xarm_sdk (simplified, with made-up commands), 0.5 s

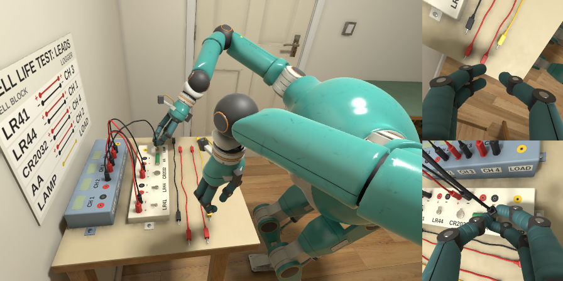R 580 -111 85, 56 30 -77, 18 -95 -24, 0, tips 0 -8 145, 12 13 147, -12 -1 143. L 446 198 126, 0 -14 -99, -90 -43 6, 17, tips 0 18 146, 12 -17 147, -12 -17 146. Base. Camera 553 550 526, -18 -82 -55, -98 16 8
right.set_servo_cartesian([580.2, -110.9, 85.3, -162.5, -36.0, 0.1])
right.set_gripper_position(0)
right.move_thumb(0.0, -7.9, 144.6)
right.move_index(11.5, 12.6, 147.1)
right.move_middle(-11.5, -1.1, 143.1)
left.set_servo_cartesian([446.0, 198.3, 125.8, 176.6, -7.4, -63.9])
left.set_gripper_position(115)
left.move_thumb(0.0, 17.5, 145.7)
left.move_index(11.5, -16.8, 146.7)
left.move_middle(-11.5, -16.5, 146.5)
base.move(0.0, 0.0, 0.0)

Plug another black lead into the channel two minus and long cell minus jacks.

right.set_servo_cartesian([616.3, -94.5, 70.1, -161.1, -35.8, -0.8])
right.move_thumb(0.0, 2.8, 139.9)
right.move_index(11.5, -4.4, 139.9)
right.move_middle(-11.5, -3.7, 141.6)
left.set_servo_cartesian([446.4, 198.3, 125.6, 176.6, -7.4, -63.9])
left.move_thumb(0.0, 17.8, 145.8)
left.move_index(11.5, -16.9, 146.6)
left.move_middle(-11.5, -16.8, 146.5)
base.move(0.0, -0.1, 0.0)
